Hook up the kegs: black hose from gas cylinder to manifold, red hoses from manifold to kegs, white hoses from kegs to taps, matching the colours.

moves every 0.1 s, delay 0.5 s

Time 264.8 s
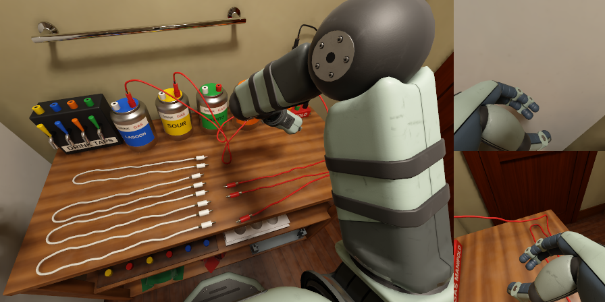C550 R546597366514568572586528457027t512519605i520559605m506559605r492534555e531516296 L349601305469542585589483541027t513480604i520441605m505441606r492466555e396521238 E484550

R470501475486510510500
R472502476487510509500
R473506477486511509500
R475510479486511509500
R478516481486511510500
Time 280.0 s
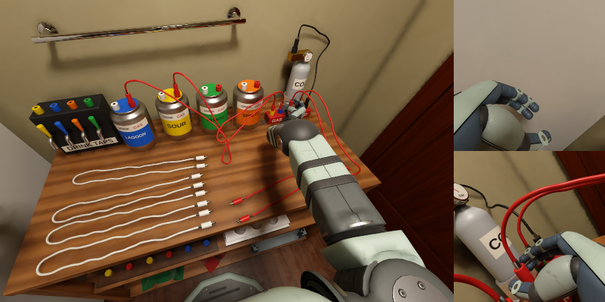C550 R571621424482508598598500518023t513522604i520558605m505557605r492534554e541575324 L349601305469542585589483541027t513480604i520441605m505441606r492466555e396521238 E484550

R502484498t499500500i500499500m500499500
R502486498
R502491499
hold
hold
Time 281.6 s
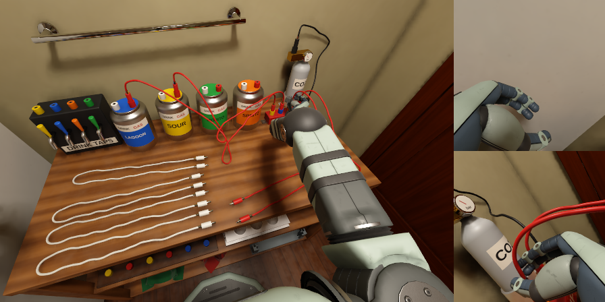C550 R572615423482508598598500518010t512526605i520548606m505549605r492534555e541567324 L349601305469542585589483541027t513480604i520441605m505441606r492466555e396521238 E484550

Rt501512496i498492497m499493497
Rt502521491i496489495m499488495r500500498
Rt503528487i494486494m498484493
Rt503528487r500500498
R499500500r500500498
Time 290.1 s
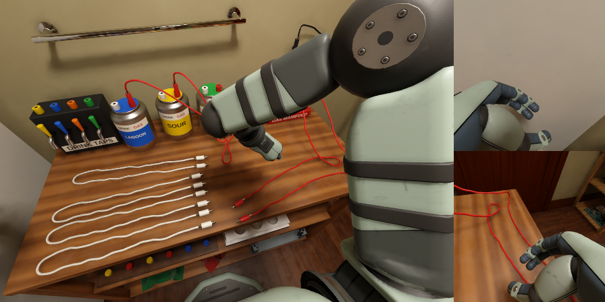C550 R528602340508582556580528446027t513520604i519559605m505559605r492534555e534513293 L349601305469542585589483541027t513480604i520441605m505441606r492466555e396521238 E484550

R487513480486510508500
R489519482485510508500
R492527486485509508500
R494532489486509508500
R496533492487509507500
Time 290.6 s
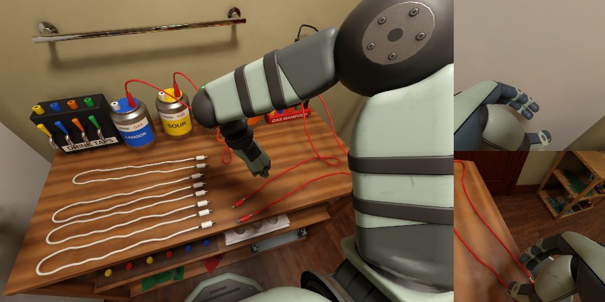C550 R518603326504595531565521427027t513520604i519559605m505559605r492534555e536514295 L349601305469542585589483541027t513480604i520441605m505441606r492466555e396521238 E484550

R497530493488508506500
R498524495491506505500
R499517496494504504500
R499509497
hold
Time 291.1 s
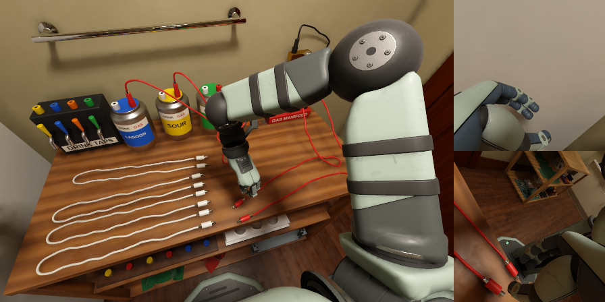C550 R513616318494600506549508413027t513520604i519559605m505559605r492534555e544525307 L349601305469542585589483541027t513480604i520441605m505441606r492466555e396521238 E484550

R501500499500500500500
hold
hold
R500505500501497499500
R499510500501494498500
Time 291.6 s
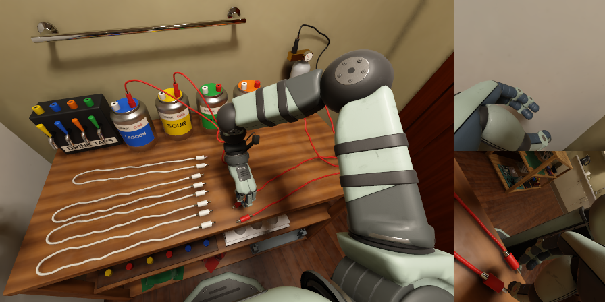C550 R511626316487599494541500409027t513520604i519559605m505559605r492534555e548536315 L349601305469542585589483541027t513480604i520441605m505441606r492466555e396521238 E484550

R497517500502490496500
R497522500503488496500
R498525499502490497500
R499524499501494498500
R501518500
R501512500501499500500
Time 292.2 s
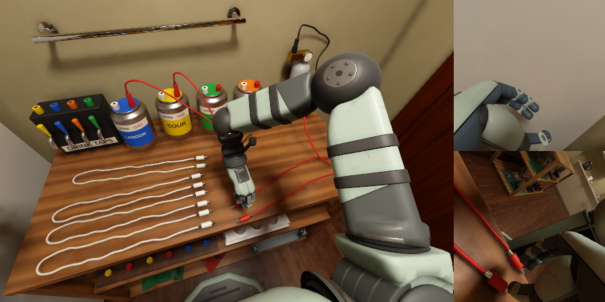C550 R511629316490599495546500411027t513520604i519559605m505559605r492534555e544536315 L348601305469542585589483541027t513480604i520441605m505441606r492466555e396521238 E484550

R501506499
hold
Rt500505500i500498500m500498500
Rt501512498i500495499m500495499r500500498
Rt502519495i499491498m500492497
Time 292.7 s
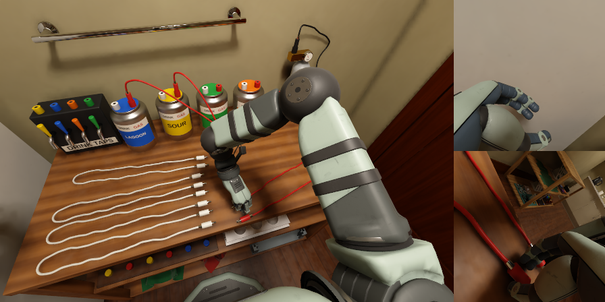C550 R510640316495600496557499418027t513520604i519559605m505559605r492534555e534543316 L349601305469542585589483541027t513480604i520441605m505441606r492466555e396521238 E484550

Rt502519494i499489497m500492497r500500497
R501501500m500493498
R500497500t500510497i499492498m500492498r500500498
R500492500r500500498
R501485499t500512496i499492499r500500498
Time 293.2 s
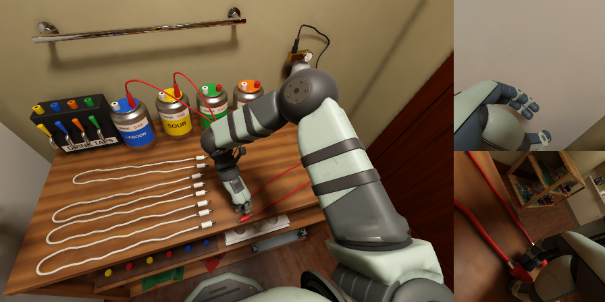C550 R510641316495600497557500418019t513525604i520558605m505556604r492534554e533543317 L349601305469542585589483541027t513480604i520441605m505441606r492466555e396521238 E484550

R502480499t500514495m499492497r500500498
R501477499i500492498r500500498
R501479500
R501487499
Rt501515495r500501499
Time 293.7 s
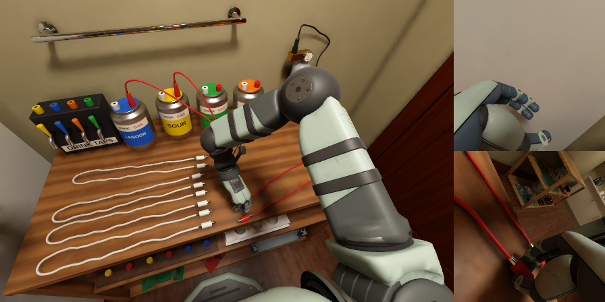C550 R510639316495600497557500418011t514529603i519553604m506553604r492534551e533542316 L349601305469542585589483541027t513480604i520441605m505441606r492466555e396521238 E484550

hold
hold
R502489500503498499500t501518493i498491497m500491497r500501499
R502477501507495498500t502519492
R502464502511493498500i498490497m500490497
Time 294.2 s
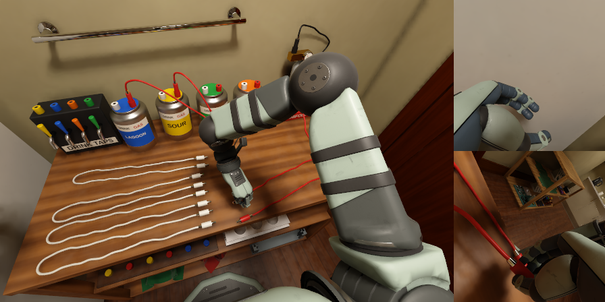C550 R510630316495600497557500418011t513529603i520553605m505553604r492534549e535536313 L349601305469542585589483541027t513480604i520441605m505441606r492466555e396521238 E484550

R503456502513491497500
R503451503514490497500
R503449503515490497500
R504449504515490497500
R504449504515490496500
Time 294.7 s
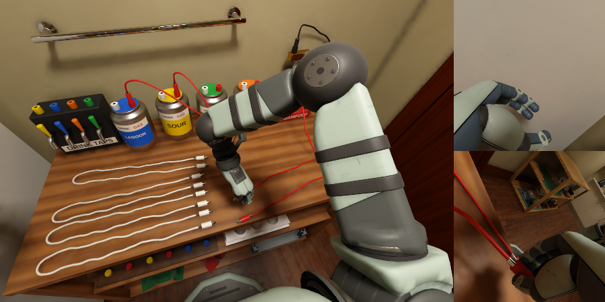C550 R510624317497600503561504421011t513530603i519553605m505553604r492536547e535532311 L349601305469542585589483541027t513480604i520441605m505441606r492466555e396521238 E484550

R505453506515490496500
R506458508516490497500
R507464512516489497500
R508469515515489497500
R510475519515490496500
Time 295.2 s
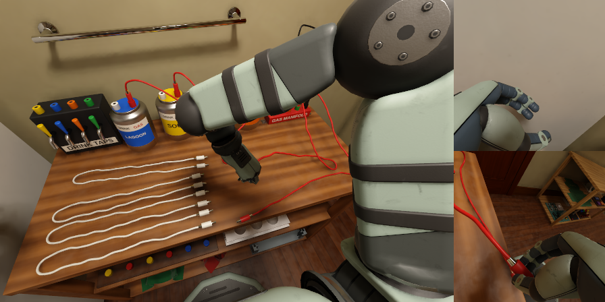C550 R511598320499596529574520436011t514530603i519553605m506552605r492536547e534513292 L349601305469542585589483541027t513480604i520441605m505441606r492466555e396521238 E484550

R511481522516490496500
R513488526516489497500
R514494529515489497500
R515498532516489497500
R516501533516490497500
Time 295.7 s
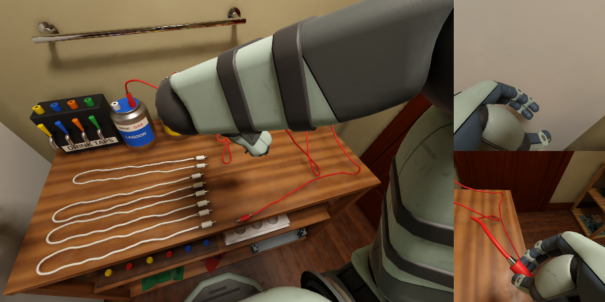C550 R514577327496584554586530459010t514530603i519553605m506552605r492536547e533503272 L349601305469542585589483541027t513480604i520441605m505441606r492466555e396521238 E484550

R516502533516489497500t500519492m499490495
R516501533516489497500e512505521
R515501533516489497500e513506525
R516501534515489497500e510507523
R516501534516489497500e507508520
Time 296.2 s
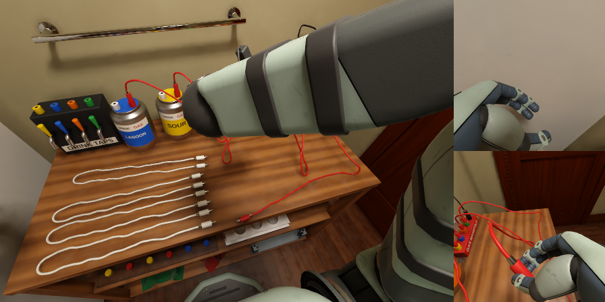C550 R520573343489566574593532485010t514530603i519553605m506552605r492536547e537502270 L349601305469542585589483541027t513480604i520441605m505441606r492466555e396521238 E484550

R515501533516489497500e507510521
R515501534516490497500
R516501535516489497500
R516501535516489497500t499519492m500491496
R516502535516489497500
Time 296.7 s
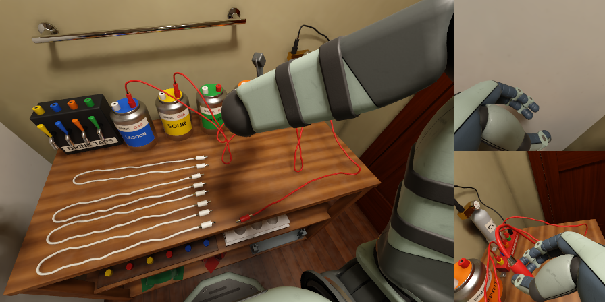C550 R528573361477545586596527511010t514530603i519553605m505552604r492536547e543504279 L349601305469542585589483541027t513480604i520441605m505441606r492466555e396521238 E484550

R515503535516489497500
R514506535516489497500
R512512531513491498500
R508517526510493498500
R503519517506496499500
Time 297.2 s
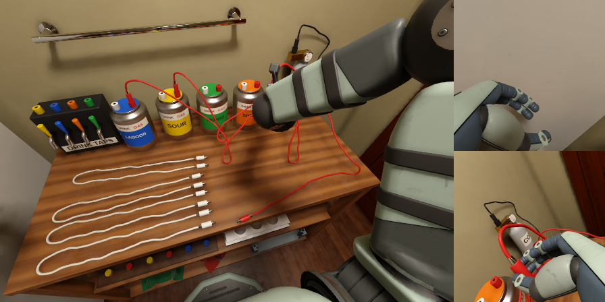C550 R535573379462522590592515535010t514530603i519553605m505552604r492536547e548510291 L348601305469542585589483541027t513480604i520441605m505441606r492466555e396521238 E484550

R498518508
R498512502
hold
hold
hold
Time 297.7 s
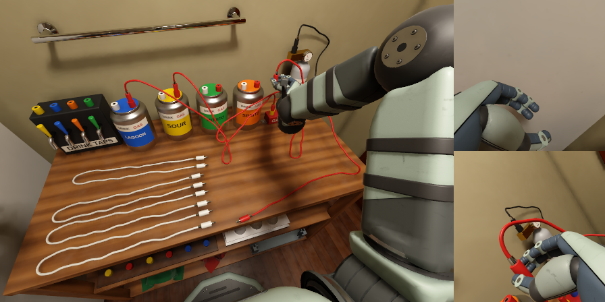C550 R540579396449504586586500551010t514530603i519553605m505552604r492536547e555520303 L348601305469542585589483541027t513480604i520441605m505441606r492466555e396521238 E484550

R495499508
R489500518499500499500t498519492i500490497e487509507
R484501527e482513510
R482501531499500499500e482516512
R484500528
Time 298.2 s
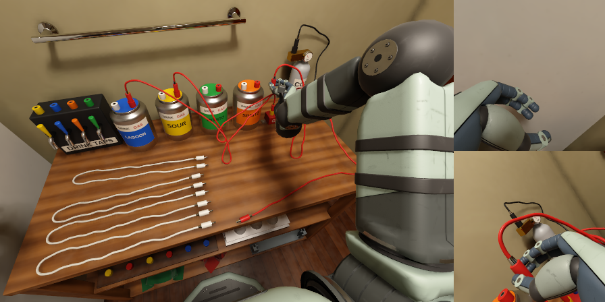C550 R540583397449503586586500551010t514530603i519553605m505552604r492536547e554525307 L348601305469542585589483541027t513480604i520441605m505441606r492466555e396521238 E484550

R488501522499500500500
R491501516
R494500510t502519492i498492497m499489495
R498500504
R500499501
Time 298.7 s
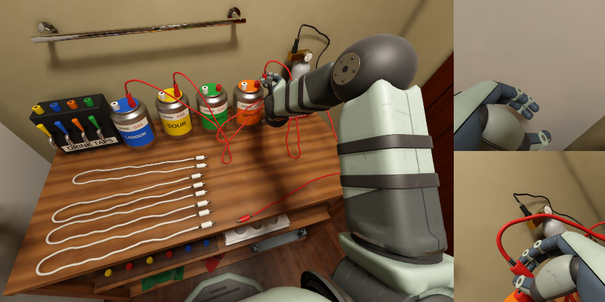C550 R533584409449505586586500551010t512530603i520552605m506553605r492536547e548530311 L349601305469542585589483541027t513480604i520441605m505441606r492466555e396521238 E484550

hold
hold
R501500499499501503500
R501500498498501506500
R502501498498501505500
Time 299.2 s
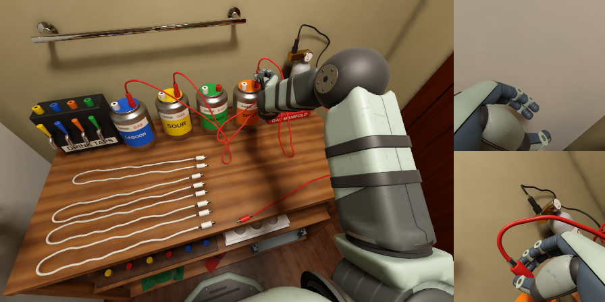C550 R529584416449506586586500551010t512530603i520552605m505553605r492536547e545534314 L349601305469542585589483541027t513480604i520441605m505441606r492466555e396521238 E484550

R502502499
R501504499t503519492i499491497
R501505499
R501505499
hold
hold
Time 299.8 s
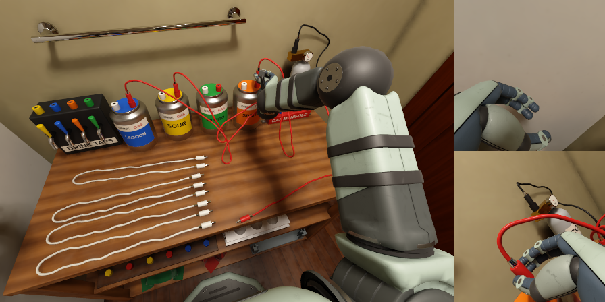C550 R529584415449505586586506550010t512530603i520552605m505553605r492536547e546534314 L349601305469542585589483541027t513480604i520441605m505441606r492466555e396521238 E484550

R500500500
R500496499
R501495498
R502496496
R502500496
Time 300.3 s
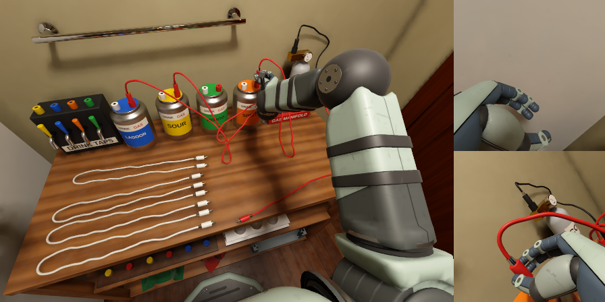C550 R530585416450504586586506550011t514530603i520552605m505553605r492536547e546535315 L348601305469542585589483541027t513480604i520441605m505441606r492466555e396521238 E484550

R501503498
R501504499
R501504500
hold
hold
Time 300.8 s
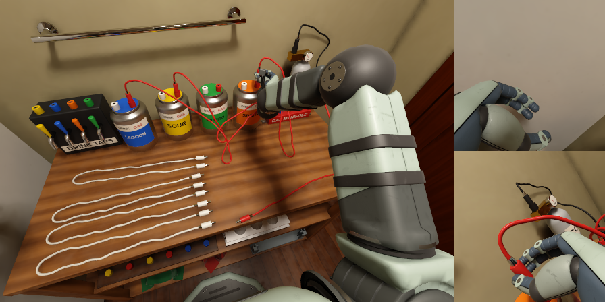C550 R530584415450505586586506550010t513529603i520552605m505553604r492536547e547534313 L349601305469542585589483541027t513480604i520441605m505441606r492466555e396521238 E484550

hold
R500501498502500499500t501520491i498490497m499489495
R501502498503500499500t501521491m499488495
R501504498502500499500i498489496
R501505499
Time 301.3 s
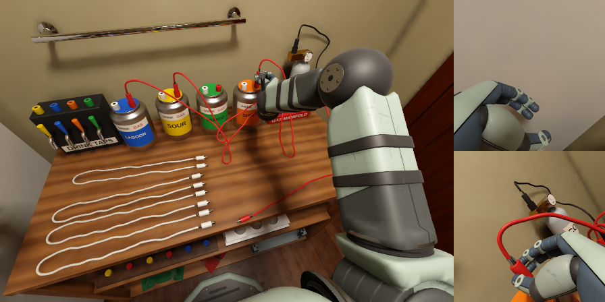C550 R530585415450505586586506550010t514529603i520552605m505553604r492536547e547535314 L349601305469542585589483541027t513480604i520441605m505441606r492466555e396521238 E484550

R500507499
R500508499
R500509499
R500510498
hold
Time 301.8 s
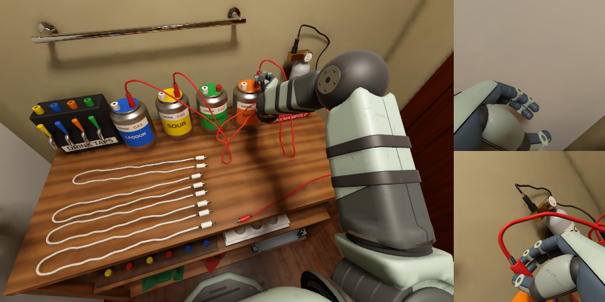C550 R530586415450502586586503550010t514530603i520553605m504553605r492536547e546536315 L349601305469542585589483541027t513480604i520441605m505441606r492466555e396521238 E484550

hold
hold
Rt497520491i498487496m500488494
Rm500487494
R500506499500500496500t497522489i498486495m500487493
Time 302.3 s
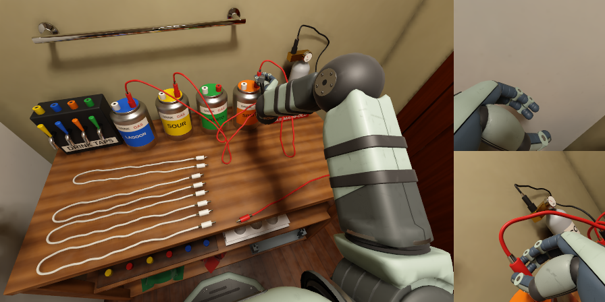C550 R530587415450501587587503550010t516530603i520554605m504552605r492536547e546537316 L348601305469542585589483541027t513480604i520441605m505441606r492466555e396521239 E484550

R499504498501500491500
R499504498501500491500
R500506498
R501507498
R502508499
hold
R501508501
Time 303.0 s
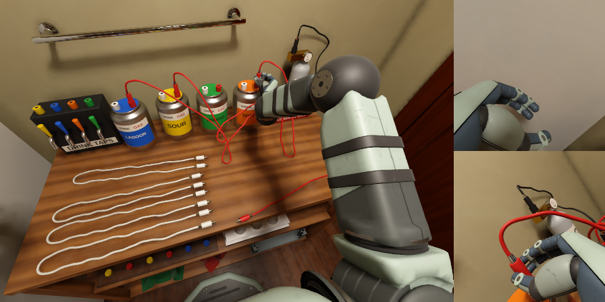C550 R530587415450503587587497550010t515530603i520553605m505552605r492536547e545538316 L348601305469542585589483541027t513480604i520441605m505441606r492466555e396521239 E484550

R500508500
R500508498
R501507496
R502507496
R503507498t496522490
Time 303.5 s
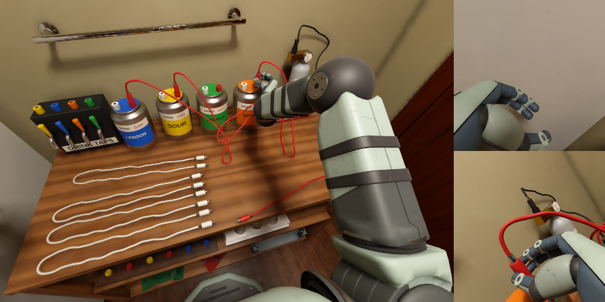C550 R530587415450504587586493550010t515530603i520553605m505552605r492536547e544539317 L348601305469542585589483541027t513480604i520441605m505441606r492466555e396521239 E484550

R503507500
hold
R501507501
Re494504501
R501507499
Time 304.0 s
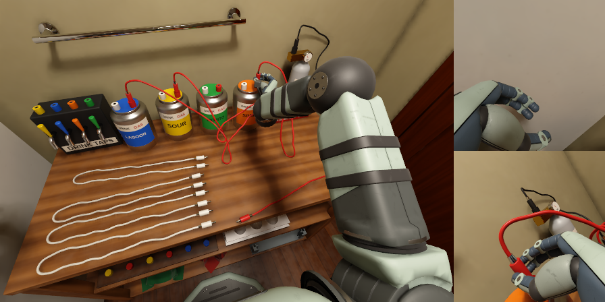C550 R529588415450504587586493550010t515531603i520553605m505553605r492536547e544538317 L348601305469542585589483541027t513480604i520441605m505441606r492466555e396521238 E484550

hold
R502507498
hold
hold
R501503499
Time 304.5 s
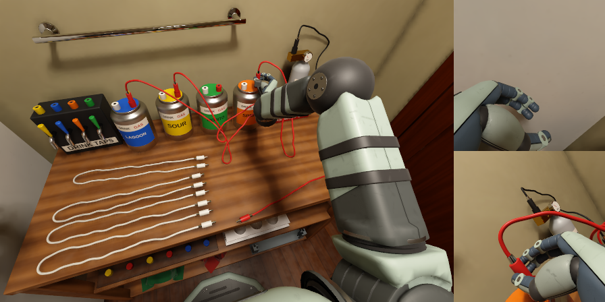C550 R529587415450504587586493550010t515530603i520553605m505552604r492536547e543539317 L349601305469542585589483541027t513480604i520441605m505441606r492466555e396521239 E484550

R501499499t496517493i498490497m500490496
R501499499t499506498i499497499m500496499
Rt501500500i500501500m500501500
Rt501500500
Rt500499500i500501500
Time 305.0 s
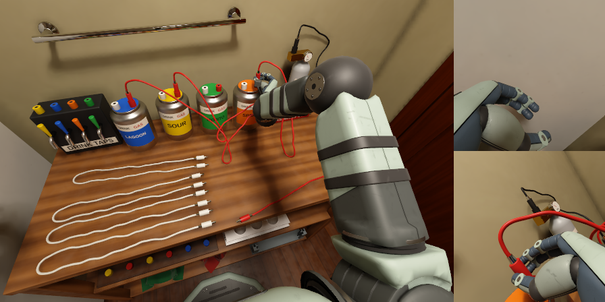C550 R529587415450504587586493550010t515530603i520553605m505552604r492536547e543538316 L349601305469542585589483541027t513480604i520441605m505441606r492466555e396521238 E484550

R501499499i500501500m500501500
Rt500497500i500503500m500503500
Rt500496500i500504500m500504500
Rt500497500i500502500m500502500
Rt499497500r500499503
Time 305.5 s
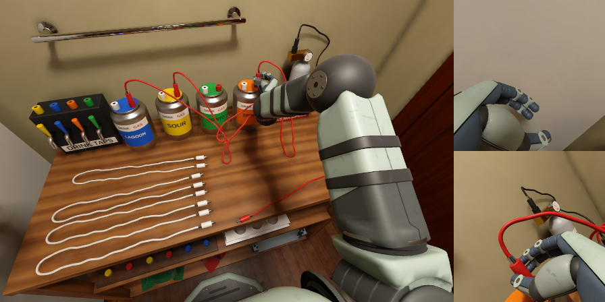C550 R529587415450505587586493550014t515528604i520555605m505554605r492536547e543537315 L349600305469542585589483541027t513480604i520441605m505441606r492466555e396521238 E484550

R501498499t499497500r500499504
R503494499497499502500t498497501r500499504
R504490500494499504500r500499505
R504491499495499503500r500499504
R502496499
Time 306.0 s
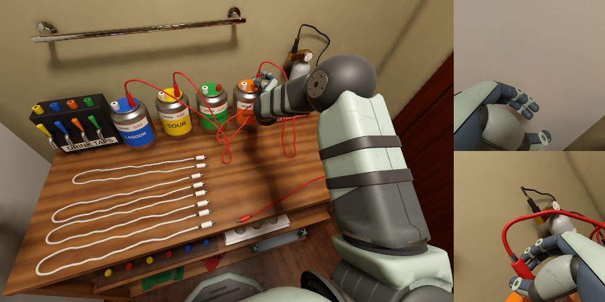C550 R529587414450505587586494550020t515525604i520558605m505557605r492536547e543537315 L349600305469542585589483541027t513480604i520441605m505441606r492466555e396521238 E484550

Rr500500502
hold
hold
hold
R501493499t500501500i500499500
